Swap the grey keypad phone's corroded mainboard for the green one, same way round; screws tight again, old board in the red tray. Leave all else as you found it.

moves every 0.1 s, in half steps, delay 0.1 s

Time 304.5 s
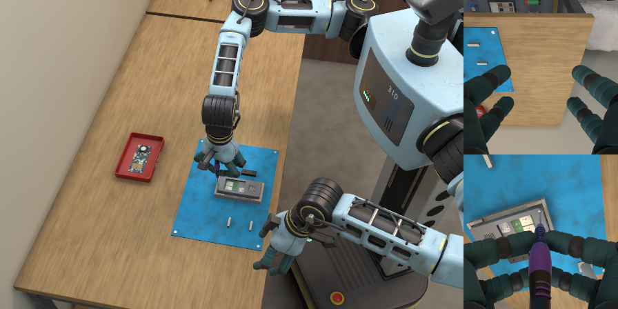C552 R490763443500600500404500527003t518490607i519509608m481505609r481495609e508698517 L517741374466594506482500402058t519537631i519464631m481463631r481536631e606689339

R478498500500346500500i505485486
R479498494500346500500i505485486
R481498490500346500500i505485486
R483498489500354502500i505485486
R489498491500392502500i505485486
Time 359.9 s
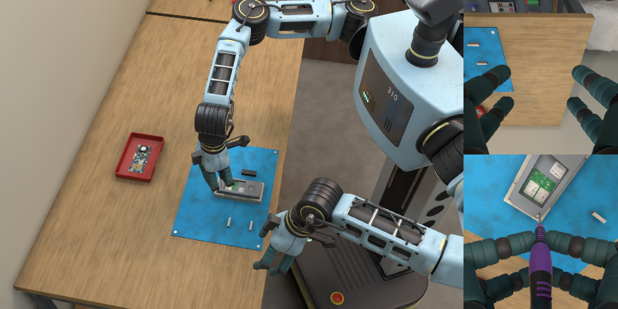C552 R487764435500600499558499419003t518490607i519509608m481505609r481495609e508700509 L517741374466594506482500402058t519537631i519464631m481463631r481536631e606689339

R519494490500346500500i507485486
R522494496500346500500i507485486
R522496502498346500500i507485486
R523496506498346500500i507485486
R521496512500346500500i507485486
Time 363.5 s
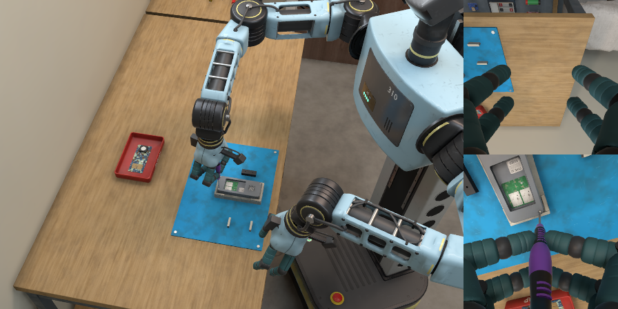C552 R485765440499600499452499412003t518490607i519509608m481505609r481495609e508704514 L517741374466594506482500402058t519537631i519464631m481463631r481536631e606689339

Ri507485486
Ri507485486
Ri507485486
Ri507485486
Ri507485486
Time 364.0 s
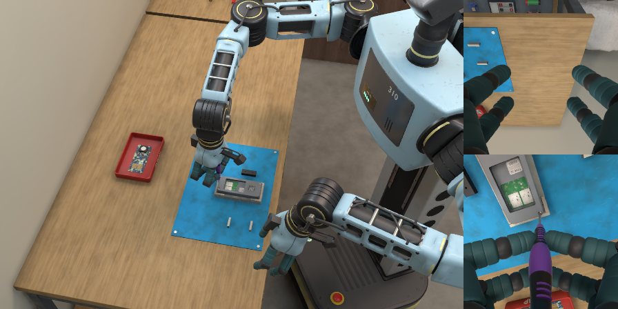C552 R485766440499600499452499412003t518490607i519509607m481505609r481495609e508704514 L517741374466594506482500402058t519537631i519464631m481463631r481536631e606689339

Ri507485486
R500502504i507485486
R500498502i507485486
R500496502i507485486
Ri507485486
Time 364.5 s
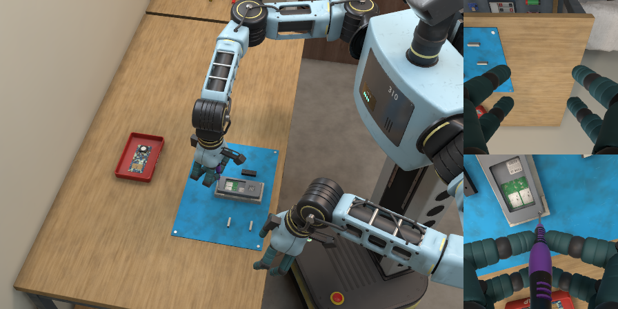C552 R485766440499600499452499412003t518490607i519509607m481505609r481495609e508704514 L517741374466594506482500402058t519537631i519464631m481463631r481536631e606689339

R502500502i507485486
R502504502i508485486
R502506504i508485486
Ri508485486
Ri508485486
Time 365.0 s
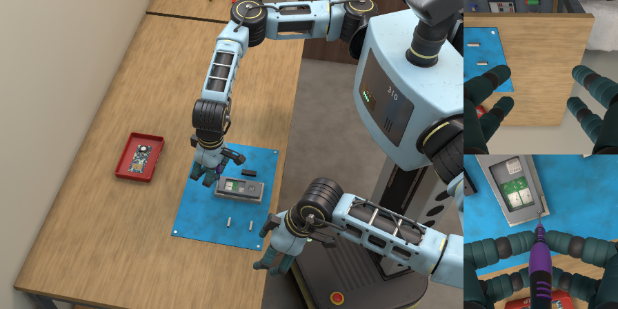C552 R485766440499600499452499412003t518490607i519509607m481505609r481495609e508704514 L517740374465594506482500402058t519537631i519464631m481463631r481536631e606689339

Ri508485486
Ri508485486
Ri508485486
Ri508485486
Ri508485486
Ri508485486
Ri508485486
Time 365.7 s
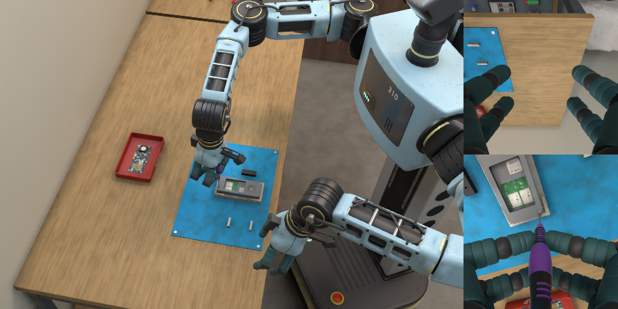C552 R485766440499600499452499412003t518490607i519509607m481505609r481495609e508704514 L517741374466594506482500402058t519537631i519464631m481463631r481536631e606689339

Ri508485486
Ri508485486
Rt499510492i508485486
Ri508485486
Ri508485486
Ri508485486
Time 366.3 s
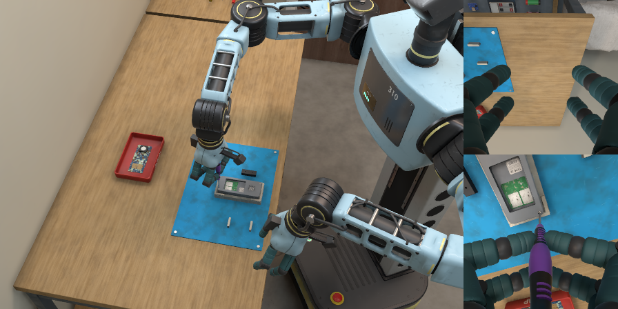C552 R485766440499600499452499412003t518490607i519509607m481505609r481495609e508704514 L517741374466594506482500402058t519537631i519464631m481463631r481536631e606689339

Ri508485486
Ri508485486
Ri508485486
Rt500510492i508485486
Ri508485486
Ri508485486
Ri508485486
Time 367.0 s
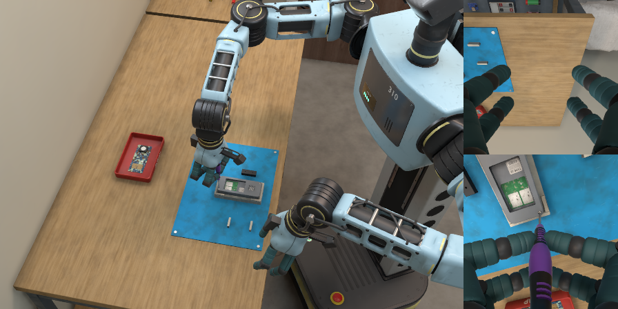C552 R485766440499600499452499412003t518490607i519509607m481505609r481495609e508704514 L517741374466594506482500402058t519537631i519464631m481463631r481536631e606689339

R505504506500530502500i508485486
R509504513502578502500i508485486
R516504517502620500500i508485486
R520506518500646500500i508485486
R521506514500656500500i508485486e501496510
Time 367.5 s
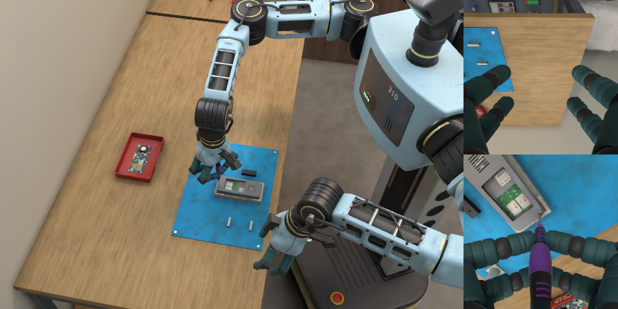C552 R487766442499600500415499448003t518490607i519509607m481505609r481495609e508704516 L517741374466594506482500402058t519537631i519464631m481463631r481536631e606689339

R525506508500658500500i508485486
R524504504502660500500i508485487
R524504498502660500500i508485487
R524504494502660500500i508485486
R521504488500658500500i508485486
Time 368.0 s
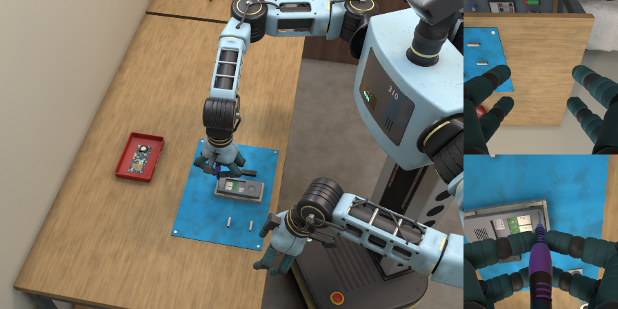C552 R491766442499600501415499552003t518490607i519509607m481505609r481495609e508703517 L517741374466594506482500402058t519537631i519464631m481463631r481536631e606689339

R519506484500658500500i508485486
R512506481500658498500i508485486
R508504479500660498500i508485487e500500474
R502506478500660498500i508485487e500500474
R498506478502658498500i508485487e502500474
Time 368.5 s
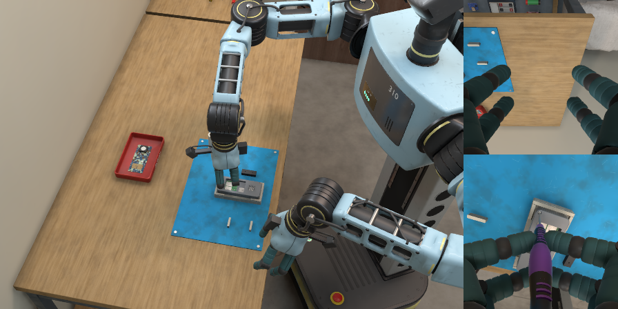C552 R493766438501600501507499600003t518490607i519509607m481505609r481495609e508703513 L517740374465594506482500402058t519537631i519464631m481463631r481536631e606688339

R492506481500658498500i508485486e504498476
R486506483500658498500i508485487e502500478
R483506487500660500500i508485487
R481506492500660500500i508485487
R480506496500658500500i508485487
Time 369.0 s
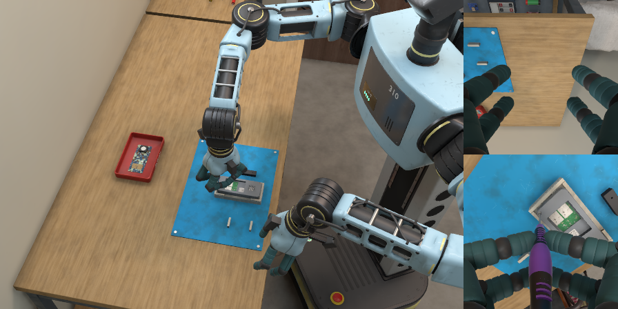C552 R491766434501600500592499539003t518490607i519509607m481505609r481495609e508703509 L517741374466594506482500402058t519537631i519464631m481463631r481536631e606689339

R478506500500658498500i508485487
R476504506498658498500i508485486
R477506510498660500500i508485486
R479506516500660500500i508485486
R484506520500660500500i508485486
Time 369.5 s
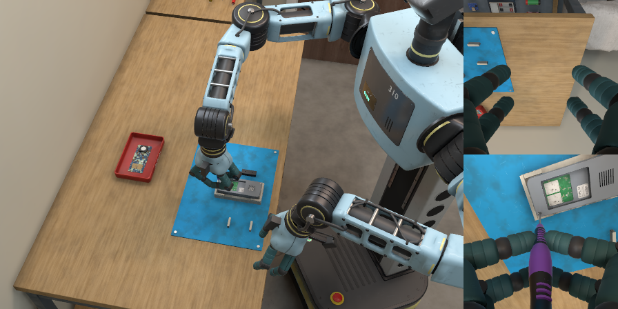C552 R486766435500600499577499436003t518490607i519509607m481505609r481495609e508703509 L517740374465594506482500402058t519537631i519464631m481463631r481536631e606689339

R488506523500658500500i508485487
R492506521500628500500i508485487
R495506514500580500500i508485487
R499506510i508485486
Ri508485486
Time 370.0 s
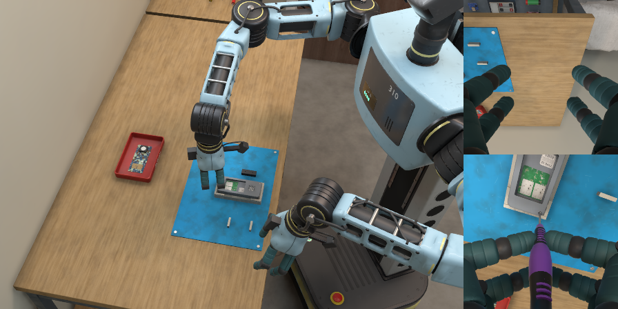C552 R484766438500600499510499401003t518490607i519509607m481505609r481495609e508702511 L517740374465594506482500402058t519537631i519464631m481463631r481536631e606689339

Ri508485487
Ri508485487
Ri508485487
Ri508485486
Ri508485486
R500504502i508485486
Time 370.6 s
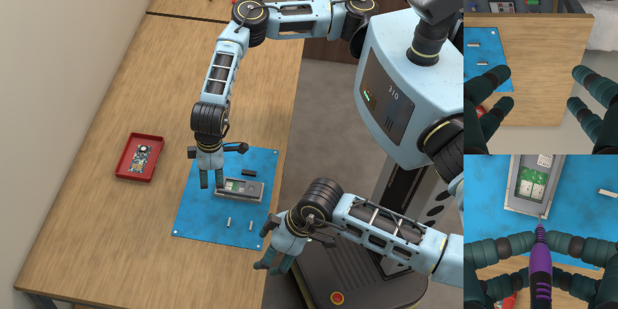C552 R484766438500600499509499400003t518490607i519509607m481505609r481495609e508702511 L517741374466594506482500402058t519537631i519464631m481463631r481536631e606689339

R500496502i507485486
R502490500500498502500i507485486
R502490498498486502500i507485486
R504490496498466502500i507485486
R507494491498424500500i507485486
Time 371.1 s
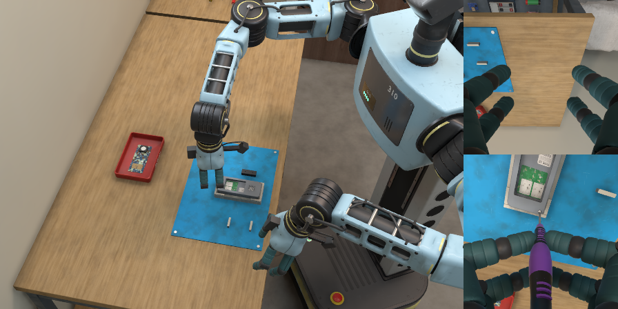C552 R484765437499600499515499401003t518490607i519509607m481505609r481495609e508702511 L517741374466594506482500402058t519537631i519464631m481463631r481536631e606689339

R509494487500388500500i507485486
R513496485500362500500i507485486
R517496484500352500500i507485486
R521496488500346500500i507485486
R524496494500346500500i507485486
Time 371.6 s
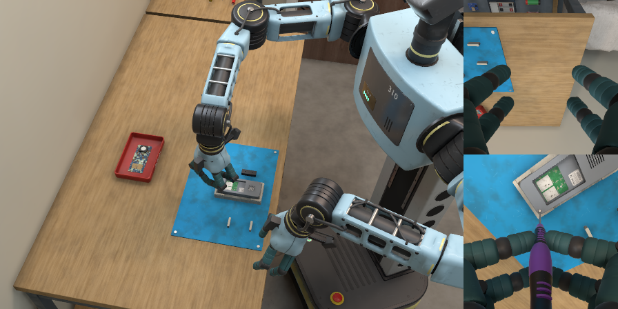C552 R487764434501600499586499449003t518490607i519509607m481505609r481495609e508702509 L517741374466594506482500402058t519537631i519464631m481463631r481536631e606689339

R524496500500346500500i507485486
R524496504500346500500i507485486
R523496508498346500500i507485486
R523496512498346500500i507485486
R520498518500346500500i507485486e499494514
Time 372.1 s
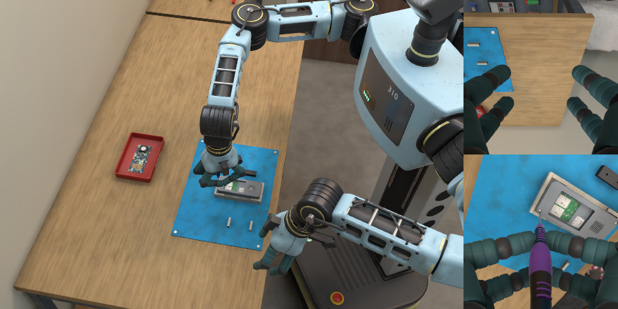C552 R491763435501600500586499551003t518490607i519509607m481505609r481495609e508703510 L517741374466594506482500402058t519537631i519464631m481463631r481536631e606689339

R516498521500346500500i507485486
R510498523500346500500i507485486
R506498526500346498500i507485486
R502500526500346500500i507485486
R498500526500346500500i507485486
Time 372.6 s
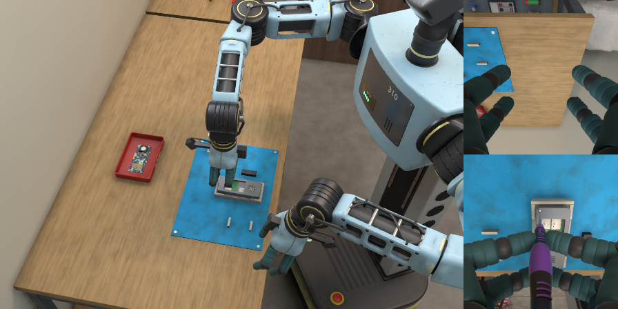C552 R493763439501600501496499600003t518490607i519509607m481505609r481495609e508702513 L517741374466594506482500402058t519537631i519464631m481463631r481536631e606689339

R492500525500346500500i507485486
R488498523500346500500i507485486
R484498520500346500500i507485486
R481500514500344500500i507485486
R479500508500344500500i507485486
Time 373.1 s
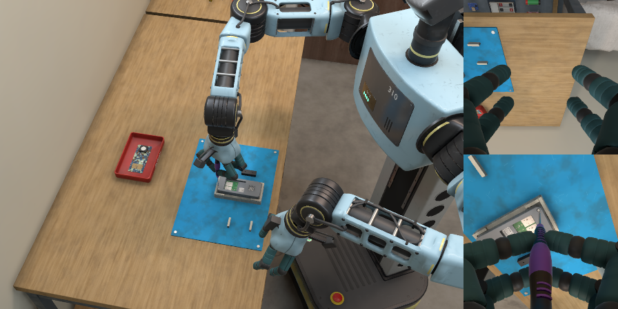C552 R491763443499600501410499544003t518490607i519509607m481505609r481495609e508703517 L517741374466594506482500402058t519537631i519464631m481463631r481536631e606689339

R478500504500346500500i507485486
R478498500498346500500i507485486
R480498496498346500500i507485486
R481498492500346500500i507485486e501496484
R485500487500356500500i507485486
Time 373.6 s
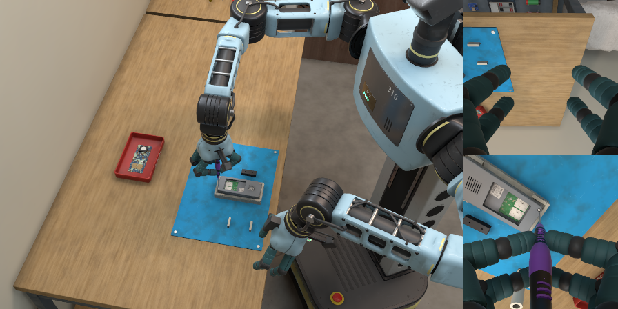C552 R486763442499600500418499442003t518490607i519509607m481505609r481495609e508704516 L517741374466594506482500402058t519537631i519464631m481463631r481536631e606689339

R489498491500398500500i507485486
R495498494500444500500i507485486
Ri507485486
Ri507485486
R502500502500498502500i507485486
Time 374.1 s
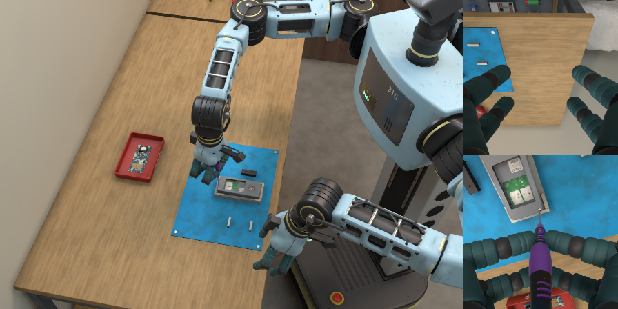C552 R485763441499600500452499412003t518490607i519509607m481505609r481495609e508703514 L517741374466594506482500402058t519537631i519464631m481463631r481536631e606689339

Ri507485486
Ri507485486
Ri507485486
R500500504i507485486
R502504504i507485486
R502508504i507485486
R502510502i507485486
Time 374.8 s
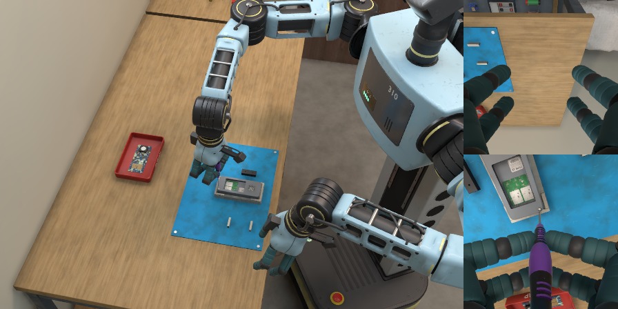C552 R485764441498600500452499412003t518490607i519509607m481505609r481495609e508704514 L517741374466594506482500402058t519537631i519464631m481463631r481536631e606689339

R502508502i507485486
R502508502i507485486
R502506502i507485486
R502508502i507485486
R502506502t500510493i507485486
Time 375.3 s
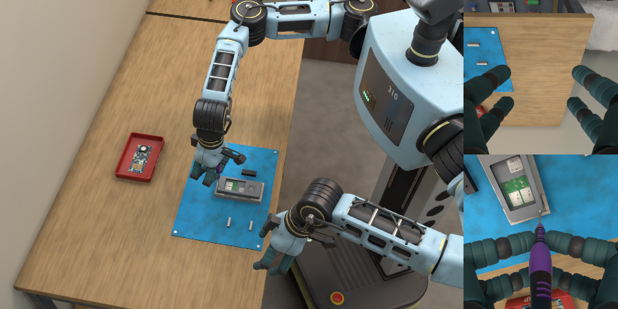C552 R485766441498600500452499412003t518490607i519509607m481505609r481495609e508704514 L517741374466594506482500402058t519537631i519464631m481463631r481536631e606689339

Ri507485486
Ri507485486
Ri507485486
Ri507485486
Ri507485486
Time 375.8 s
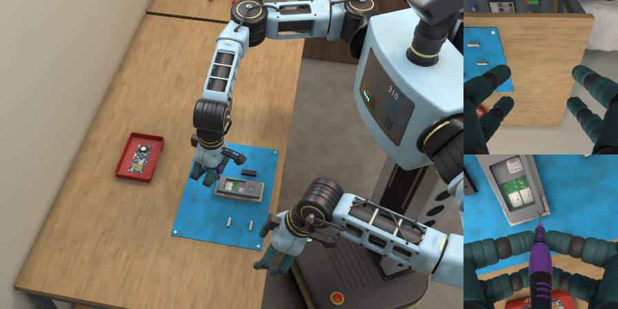C552 R485766440498600499452499412003t518490607i519509607m481505609r481495609e508704514 L517741374466594506482500402058t519537631i519464631m481463631r481536631e606689339

Ri507485486
Ri507485486
Ri507485486
Ri507485486
Ri507485486
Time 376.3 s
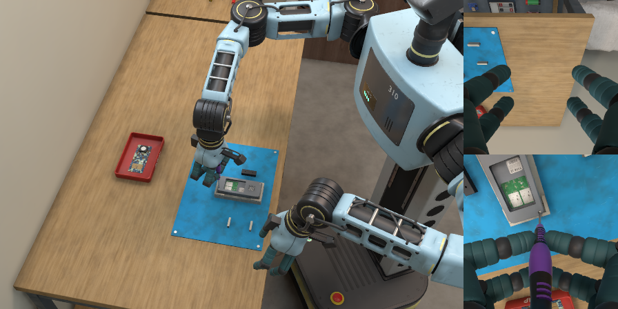C552 R485766440498600499452499412003t518490607i519509607m481505609r481495609e508704514 L517741374466594506482500402058t519537631i519464631m481463631r481536631e606689339

Ri507485486
Ri508485486
Ri508485486
Ri508485486
Ri508485486
Ri508485486
Ri508485486
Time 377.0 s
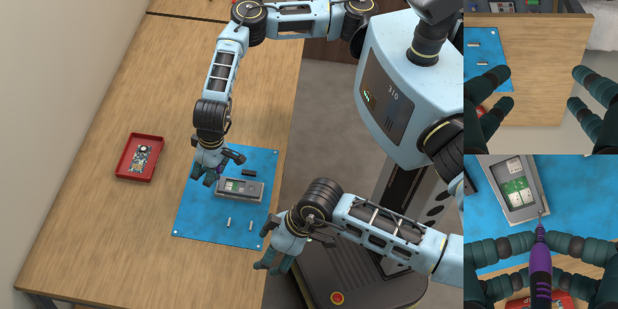C552 R485766440498600499452499412003t518490607i519509607m481505609r481495609e508704514 L517741374466594506482500402058t519537631i519464631m481463631r481536631e606689339

Ri508485486
Ri508485486
Ri508485486
Ri508485486
Ri508485486
R503506506500522500500i508485486
R507506511500566500500i508485486
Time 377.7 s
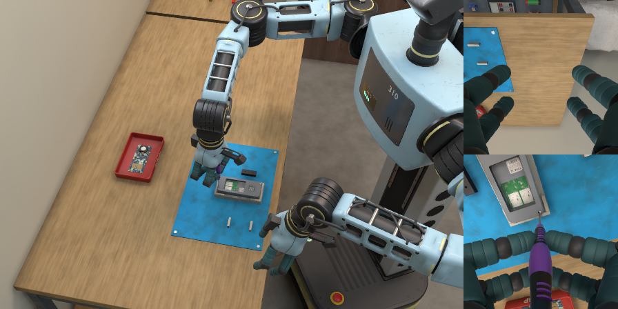C552 R485766440498600499452499412003t518490607i519509607m481505609r481495609e508704514 L517741374466594506482500402058t519537631i519464631m481463631r481536631e606689339

R514504517500612500500i508485486
R520504518500642500500i508485486
R524504516500654500500i508485486
R525504510502658500500i508485486
R524504504502658500500i508485486
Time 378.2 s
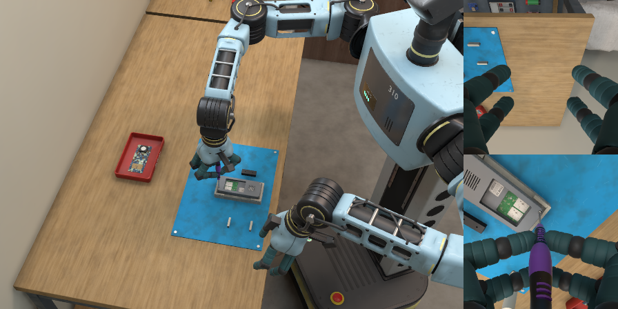C552 R488766443498600500404498473003t518490607i519509607m481505609r481495609e508705517 L517741374466594506482500402058t519537631i519464631m481463631r481536631e606689339

R524504498502658500500i508485486
R524506494500660500500i508485486e499498492
R521506490500660498500i508485486
R519504486500660498500i508485486
R515504483502658498500i508485486
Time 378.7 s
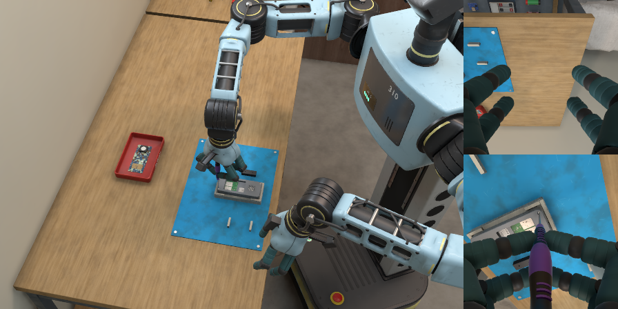C552 R492766442500600501432499574003t518490607i519509607m481505609r481495609e508704516 L517740374465594506482500402058t519537631i519464631m481463631r481536631e606689339

R510504479502658498500i508485486
R504506478502658500500i508485486
R498506478500658500500i508485486
R494506480500658500500i508485486
R488506483500660498500i508485486
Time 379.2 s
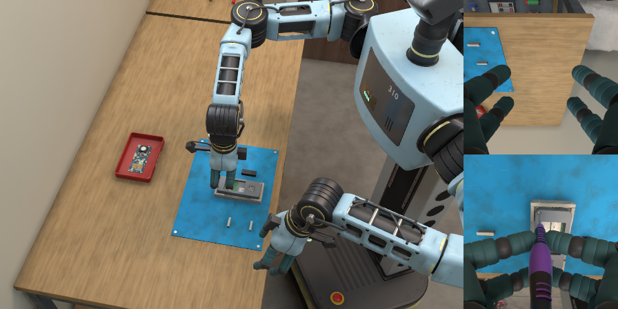C552 R493766437501600500534499594003t518490607i519509607m481505609r481495609e508705512 L517741374466594506482500402058t519537631i519464631m481463631r481536631e606689339

R485506485500660498500i508485486
R481506490500660498500i508485486
R479506494500658500500i508485486e501496488
R478504500500658500500i508485486
R478504504500658500500i508485486
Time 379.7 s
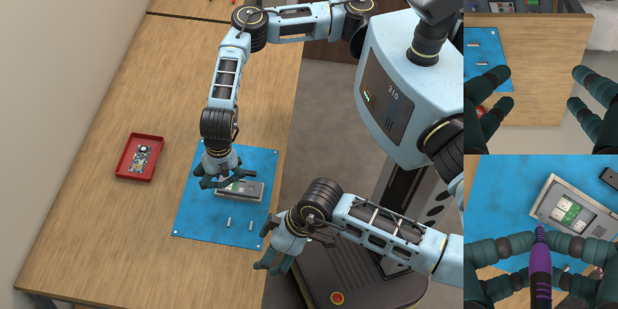C552 R490766434501600499599499512003t518490607i519509607m481505609r481495609e508704509 L517740374466594506482500402058t519537631i519464631m481463631r481536631e606689339

R479506510498658500500i508485486
R481506514498658500500i508485486
R484506520498660500500i508485486
R488506523498660500500i508485486
R492506521500638500500i508485486
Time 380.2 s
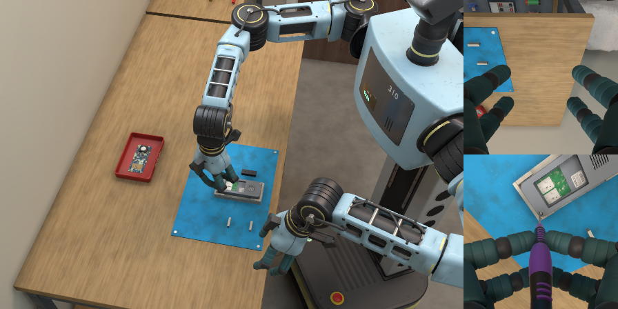C552 R485766436499600498556499417003t518490607i519509607m481505609r481495609e508704511 L517740374465594506482500402058t519537631i519464631m481463631r481536631e606689339

R495506514500590500500i508485486
R497506508500546500500i508485486
Ri508485486
Ri508485486
Ri508485486
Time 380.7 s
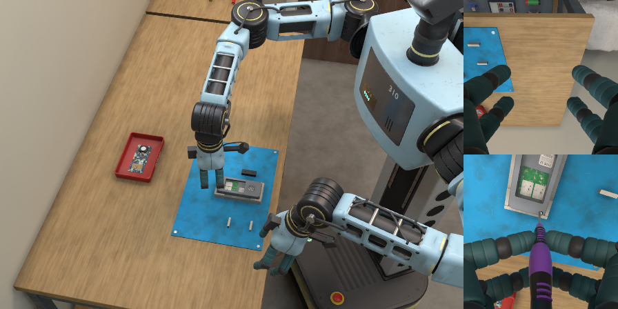C552 R484766438499600499509499400003t518490607i519509607m481505609r481495609e508704512 L517740374465594506482500402058t519537631i519464631m481463631r481536631e606689339

Ri508485486
Ri508485486
R500504504i508485486
R500498502i508485486
R502492500498498500500i508485486
